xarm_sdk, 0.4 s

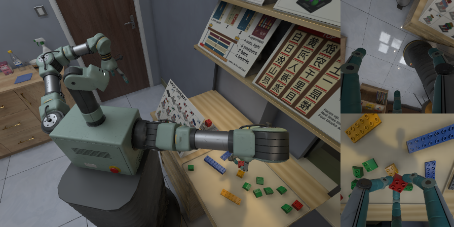R 174 -587 81, -1 0 -100, 99 11 -1, 26, tips 0 -19 144, 20 9 145, -21 9 146. L 483 181 336, 0 0 -100, 0 -100 0, 142, tips 0 82 147, 71 -41 147, -71 -41 147. Base. Camera -359 -390 944, 69 20 -70, 20 -98 -8
right.set_servo_cartesian([174.1, -586.7, 81.0, -179.5, 0.1, 96.3])
right.set_gripper_position(158)
right.move_thumb(0.0, -18.6, 143.8)
right.move_index(20.5, 9.5, 145.5)
right.move_middle(-20.6, 9.1, 145.6)
left.set_servo_cartesian([482.9, 180.5, 336.2, -179.9, 0.1, 0.0])
left.set_gripper_position(850)
left.move_thumb(0.0, 82.0, 146.6)
left.move_index(71.1, -41.1, 146.5)
left.move_middle(-71.1, -41.1, 146.5)
base.move(0.0, 0.0, 0.0)

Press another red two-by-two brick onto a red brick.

right.set_servo_cartesian([291.1, -522.1, 89.3, -179.6, -0.1, 116.1])
right.set_gripper_position(70)
right.move_thumb(0.0, -2.4, 135.3)
right.move_index(-9.4, -2.9, 127.5)
right.move_middle(9.4, -3.1, 127.6)
left.set_servo_cartesian([483.0, 180.4, 336.2, -180.0, 0.1, 0.0])
base.move(0.1, 0.1, 0.0)
